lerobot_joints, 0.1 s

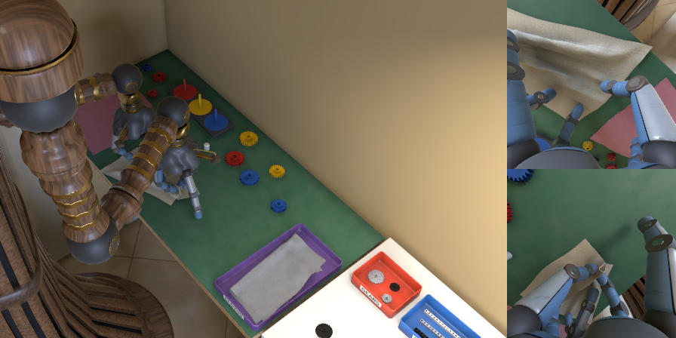R joints -75 0 28 95 -1 -95 -138, 397 87 817, 1 -1 -100, -100 -8 -1, 0, tips 0 2 176, 115 0 177, 0 21 176, -116 0 177. L joints 2 -27 2 117 1 -87 2, 341 264 807, 5 0 -100, -99 -10 -5, 54, tips 0 37 179, 146 0 157, 0 -37 179, -146 0 158. Torso joints 575. Base. Camera 47 -1104 2297, 29 59 -75, 91 -41 3
{"right_j1.pos": -74.8, "right_j2.pos": -0.3, "right_j3.pos": 28.3, "right_j4.pos": 95.3, "right_j5.pos": -0.6, "right_j6.pos": -94.9, "right_j7.pos": -138.1, "right_grip.pos": 0, "right_thumb_x.pos": 0.0, "right_thumb_y.pos": 1.6, "right_thumb_z.pos": 175.7, "right_index_x.pos": 115.1, "right_index_y.pos": 0.0, "right_index_z.pos": 177.2, "right_middle_x.pos": 0.4, "right_middle_y.pos": 21.0, "right_middle_z.pos": 176.4, "right_ring_x.pos": -116.0, "right_ring_y.pos": 0.0, "right_ring_z.pos": 177.1, "left_j1.pos": 1.5, "left_j2.pos": -27.0, "left_j3.pos": 2.2, "left_j4.pos": 116.5, "left_j5.pos": 1.3, "left_j6.pos": -86.7, "left_j7.pos": 2.0, "left_grip.pos": 28, "left_thumb_x.pos": 0.0, "left_thumb_y.pos": 36.9, "left_thumb_z.pos": 178.6, "left_index_x.pos": 146.0, "left_index_y.pos": 0.0, "left_index_z.pos": 157.4, "left_middle_x.pos": -0.4, "left_middle_y.pos": -36.5, "left_middle_z.pos": 179.2, "left_ring_x.pos": -145.8, "left_ring_y.pos": 0.0, "left_ring_z.pos": 157.6, "t1.pos": 574.7, "forward.pos": 0.0, "left.pos": 0.0, "turn_left.pos": 0.0}

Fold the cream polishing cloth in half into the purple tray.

{"right_j1.pos": -74.8, "right_j2.pos": -0.3, "right_j3.pos": 28.3, "right_j4.pos": 95.3, "right_j5.pos": -0.6, "right_j6.pos": -94.9, "right_j7.pos": -138.1, "right_grip.pos": 0, "right_thumb_x.pos": 0.0, "right_thumb_y.pos": 8.1, "right_thumb_z.pos": 171.3, "right_index_x.pos": 115.9, "right_index_y.pos": 0.0, "right_index_z.pos": 177.2, "right_middle_x.pos": 0.2, "right_middle_y.pos": 8.2, "right_middle_z.pos": 169.8, "right_ring_x.pos": -116.0, "right_ring_y.pos": 0.0, "right_ring_z.pos": 176.8, "left_j1.pos": 1.5, "left_j2.pos": -27.0, "left_j3.pos": 2.2, "left_j4.pos": 116.1, "left_j5.pos": 1.3, "left_j6.pos": -86.2, "left_j7.pos": 2.1, "left_grip.pos": 27, "left_thumb_x.pos": 0.0, "left_thumb_y.pos": 37.0, "left_thumb_z.pos": 178.6, "left_index_x.pos": 146.2, "left_index_y.pos": 0.0, "left_index_z.pos": 157.5, "left_middle_x.pos": -0.3, "left_middle_y.pos": -36.6, "left_middle_z.pos": 179.2, "left_ring_x.pos": -146.1, "left_ring_y.pos": 0.0, "left_ring_z.pos": 157.5, "t1.pos": 574.7, "forward.pos": -0.1, "left.pos": -0.1, "turn_left.pos": 0.0}
